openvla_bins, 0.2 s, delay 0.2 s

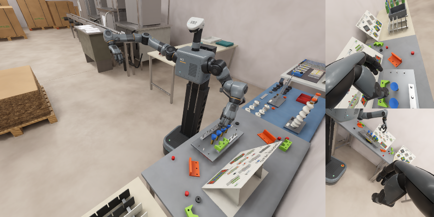R -378 -406 1316, -2 80 60, 62 48 -62, 33, tips 17 22 124, 26 71 125, 6 71 124, -13 40 67. L 360 81 933, -15 67 73, 31 -67 68, 47, tips 16 -15 124, 26 -78 125, 6 -79 125, -13 -40 66. Base. Camera 898, 2 -79 -61

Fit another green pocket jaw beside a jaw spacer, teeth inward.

128 128 128 128 128 128 86 128 128 128 128 128 128 128 128 128 128 128 128 129 128 128 128 128 128 124 128 128 128 128 128 128 128 128 128 128 128 128 128 128 151
